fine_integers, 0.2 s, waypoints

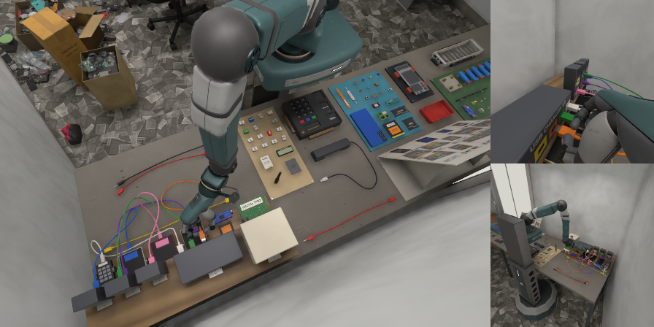R 400 -419 916, 60 -8 -79, -2 -100 9, 4, tips 20 33 107, 18 59 108, 6 45 63. Base. Camera 520 -355 1690, -33 18 -93, 40 92 3
39984,-41909,91632,28908,221,9697,431,1997,3266,10728,1825,5858,10849,625,4534,6296,0,0,0

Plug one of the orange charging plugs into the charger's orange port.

40119,-41954,91519,28901,238,9649,0,1997,5566,9128,2310,3712,9318,626,4476,6353,0,0,-1
